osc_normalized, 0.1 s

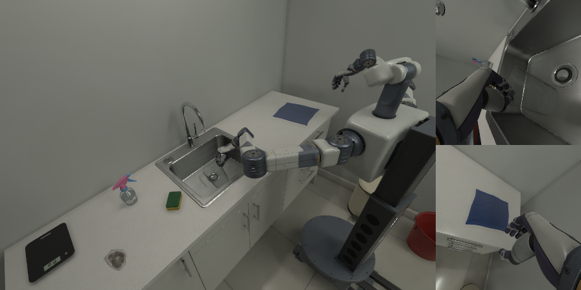R 437 -286 1175, 0 0 -100, 100 0 0, 39, tips 14 20 124, 21 74 125, 4 74 125, -12 75 122, -28 77 109. L 516 544 937, -21 42 -89, -59 -78 -23, 0, tips 13 -41 123, 21 -52 125, 4 -55 127, -11 -42 119, -28 -50 109. Camera -284 906 1755, 72 -32 -61, -48 -87 -12

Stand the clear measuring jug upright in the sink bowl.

[0.000, 0.000, 0.000, 0.000, 0.000, 0.000, 0.18, 0.000, 0.000, 0.000, 0.000, 0.000, 0.000, 0.000, 0.000, 0.000, 0.000, 0.000, 0.000, 0.000, 0.000, 0.000, 0.001, 0.001, -0.021, 0.000, 0.000, 0.000, 0.99, 0.000, 0.000, 0.000, 0.000, 0.000, 0.000, 0.002, 0.007, -0.005, 0.000, 0.000, 0.000, 0.000, 0.000, 0.000]
